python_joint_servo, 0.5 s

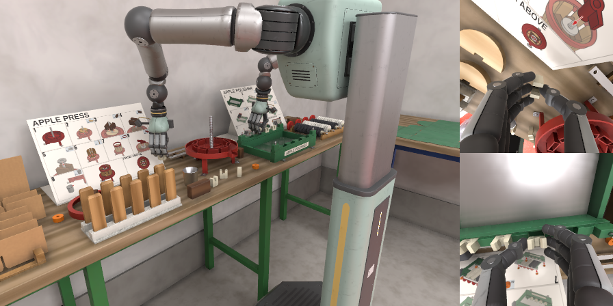R joints 94 45 -120 98 -58 -3 54, 532 -260 86, 7 5 -100, 1 100 5, 26, tips 0 -22 145, 23 18 146, 0 22 147, -23 20 146. L joints 97 38 -125 86 -60 7 -95, 568 285 96, 0 1 -100, 59 -81 -1, 11, tips 0 14 145, 23 -11 146, 0 -14 147, -23 -10 146. Torso joints 832. Base. Camera -430 884 499, 67 -66 -34, -70 -71 -1
right.servo_j([1.637, 0.777, -2.098, 1.718, -1.004, -0.045, 0.937])
right.gripper.move(0.026)
right.move_thumb(0.000, -0.022, 0.145)
right.move_index(0.023, 0.018, 0.146)
right.move_middle(0.000, 0.022, 0.147)
right.move_ring(-0.023, 0.020, 0.146)
left.servo_j([1.691, 0.656, -2.178, 1.508, -1.051, 0.120, -1.661])
left.gripper.move(0.011)
left.move_thumb(0.000, 0.014, 0.145)
left.move_index(0.023, -0.011, 0.146)
left.move_middle(0.000, -0.014, 0.147)
left.move_ring(-0.023, -0.010, 0.146)
torso.move(0.832)
base.move(0.000, 0.000, 0.000)

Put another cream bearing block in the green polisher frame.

right.servo_j([1.631, 0.714, -2.093, 1.615, -1.077, 0.089, 0.914])
right.gripper.move(0.012)
right.move_thumb(0.000, -0.018, 0.144)
right.move_middle(0.000, 0.016, 0.145)
left.servo_j([1.692, 0.657, -2.177, 1.509, -1.051, 0.119, -1.661])
left.gripper.move(0.000)
left.move_thumb(0.000, 0.010, 0.143)
left.move_index(0.023, -0.009, 0.145)
left.move_middle(0.000, -0.007, 0.145)
